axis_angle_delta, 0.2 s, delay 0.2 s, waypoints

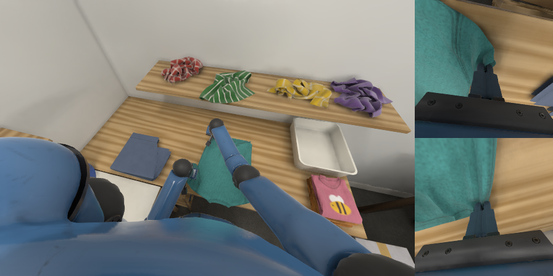R 647 114 805, 34 12 -93, 0 99 13, 3. L 347 176 828, 24 3 -97, 0 100 3, 3. Base. Camera 100 17 1576, 56 14 -82, 24 -97 0

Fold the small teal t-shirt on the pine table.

right position: 0.0 -0.8 0.7; rotation: 1.00 0.02 -0.01 8.2; gripper: 0.5
left position: 0.2 -2.3 3.1; rotation: 0.42 -0.90 -0.09 4.8; gripper: 0.4
base: 0.0 0.0 0.0
